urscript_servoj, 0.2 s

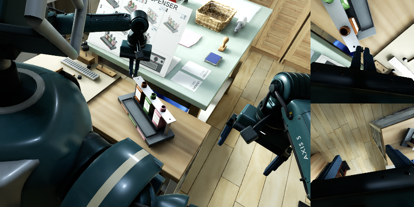R joints 111 76 -89 118 -75 106 -136, 358 -341 1079, 0 0 -100, 1 100 0, 110. L joints 79 28 -74 79 78 -98 82, 541 147 948, 1 -1 -100, -55 84 -1, 8. Torso joints 390. Base. Camera -88 -310 1536, 64 34 -69, 59 -79 16
servoj([1.9293, 1.3301, -1.5472, 2.0518, -1.3113, 1.8560, -2.3721]) # right
rq_move(0) # right
servoj([1.3716, 0.4940, -1.2845, 1.3829, 1.3579, -1.7079, 1.4269]) # left
rq_move(236) # left
set_torso([0.390])
set_base([0.000, 0.000, 0.0000])

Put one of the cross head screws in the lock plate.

servoj([1.9308, 1.3298, -1.5459, 2.0506, -1.3097, 1.8578, -2.3723]) # right
servoj([1.3885, 0.3767, -1.3011, 1.4052, 1.3640, -1.7257, 1.7171]) # left
rq_move(243) # left
set_torso([0.389])
set_base([0.000, 0.000, 0.0001])
